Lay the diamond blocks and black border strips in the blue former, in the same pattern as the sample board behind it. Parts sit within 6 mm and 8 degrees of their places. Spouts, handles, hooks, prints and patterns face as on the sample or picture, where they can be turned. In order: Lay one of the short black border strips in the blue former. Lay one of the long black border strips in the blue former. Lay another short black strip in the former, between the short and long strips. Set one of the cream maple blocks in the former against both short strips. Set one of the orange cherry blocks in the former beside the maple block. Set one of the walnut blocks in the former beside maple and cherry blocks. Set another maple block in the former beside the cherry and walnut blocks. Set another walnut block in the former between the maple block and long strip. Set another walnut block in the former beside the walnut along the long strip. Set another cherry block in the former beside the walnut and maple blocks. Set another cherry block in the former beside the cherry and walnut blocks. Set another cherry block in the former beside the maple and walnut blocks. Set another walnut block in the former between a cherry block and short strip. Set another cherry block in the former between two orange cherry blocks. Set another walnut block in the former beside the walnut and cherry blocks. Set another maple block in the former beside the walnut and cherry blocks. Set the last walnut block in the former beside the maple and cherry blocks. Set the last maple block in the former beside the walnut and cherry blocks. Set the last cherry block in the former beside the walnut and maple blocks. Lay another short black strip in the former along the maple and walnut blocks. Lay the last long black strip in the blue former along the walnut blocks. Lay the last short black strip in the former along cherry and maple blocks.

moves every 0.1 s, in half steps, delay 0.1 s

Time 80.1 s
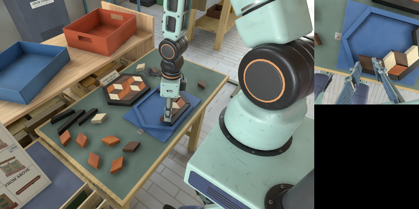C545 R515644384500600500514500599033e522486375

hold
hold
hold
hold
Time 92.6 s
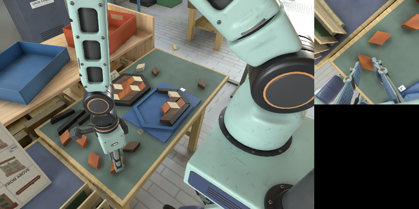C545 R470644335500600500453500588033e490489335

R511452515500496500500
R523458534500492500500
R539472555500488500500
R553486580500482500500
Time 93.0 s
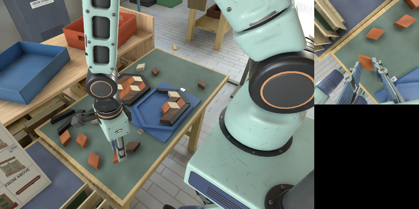C545 R476636342500600500448500585033e500481341

R565496595500480500500
R570500603500478500500
R572500609502476501500
R573502607502476501500
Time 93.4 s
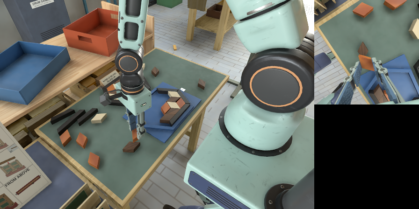C545 R490636364499600500434500575033e512480359

R573504607503476499500
R563508594501480498500
R552510577500484500500
R536510552502488501500
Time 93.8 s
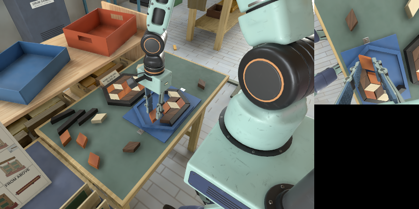C545 R505637384500600499423501564033e528483375

R520506531
R508502514503498499500
R502500505
hold
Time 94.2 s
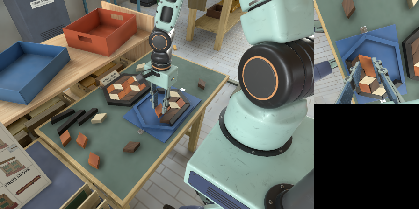C545 R508638389500600500421500561033e530484377

hold
R500504500
R497510501
R497512501
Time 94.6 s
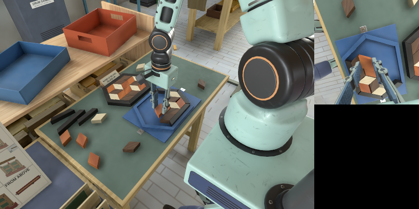C545 R507639389500600500421500562033e529485377

R500512500
R504512501
R506512502
R506512502
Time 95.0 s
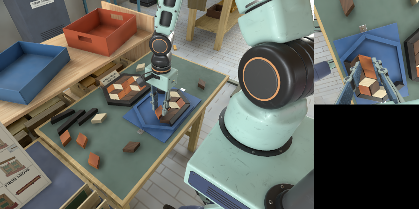C545 R508642389500600500421500562033e527487378

R504512501
R500510500
R498506499500500500510
R498502499500500500506
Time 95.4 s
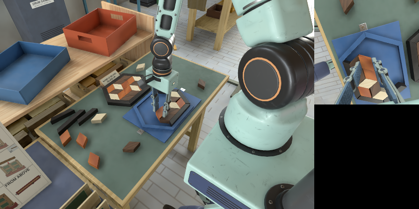C545 R508644389500600500421500562034e525488379

hold
hold
hold
hold
R496490499
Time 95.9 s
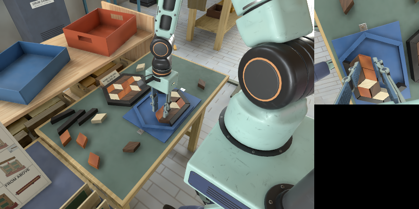C545 R508644389500600500421500562039e525488379

R489482496500498500510
R470476489500492500500
R446480479500488500500
R418488467500482500500
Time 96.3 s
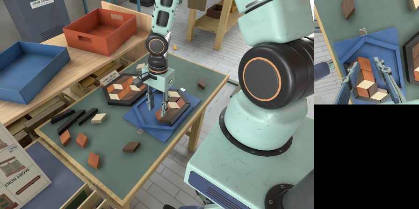C545 R502639387500600500418500558049e525486376

R397496457500478500500
R383500453500474500500
R375500451499472502500
R374500450499472502500
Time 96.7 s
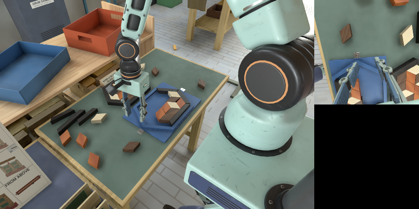C545 R477639377500600500409500541049e513489372

R376500449500474500500
R376500449500474500500
R377500451499474502500
R392500459499476502500
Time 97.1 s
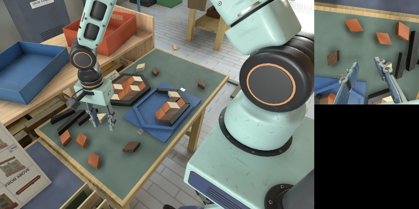C545 R450639366501600500403501522049e501497369

R412498467499480502500
R439498475501486503500
R464500487501492503500
R483500494
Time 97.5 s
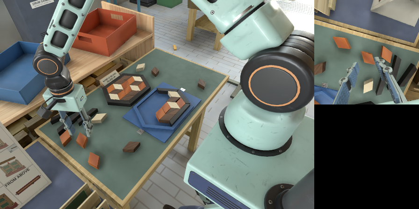C545 R436639360501600500401501511049e494503367

hold
hold
hold
hold
hold
